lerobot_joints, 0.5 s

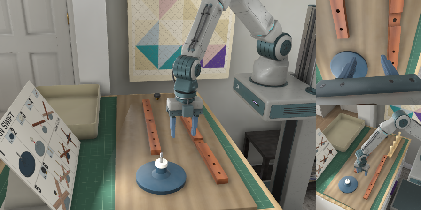R joints -23 46 18 94 -18 43 -43, 514 324 921, 0 2 -100, -100 -4 -1, 60. Torso joints 585. Base. Camera 734 1203 1418, -14 -91 -40, -99 14 1
{"j1.pos": -22.7, "j2.pos": 45.8, "j3.pos": 18.0, "j4.pos": 93.7, "j5.pos": -18.3, "j6.pos": 42.6, "j7.pos": -43.1, "grip.pos": 54, "t1.pos": 584.7, "forward.pos": 0.0, "left.pos": 0.0, "turn_left.pos": 0.0}

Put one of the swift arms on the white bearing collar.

{"j1.pos": -19.8, "j2.pos": 38.1, "j3.pos": 16.2, "j4.pos": 115.3, "j5.pos": -20.3, "j6.pos": 29.0, "j7.pos": -41.5, "grip.pos": 54, "t1.pos": 584.6, "forward.pos": 0.0, "left.pos": 0.0, "turn_left.pos": 0.0}
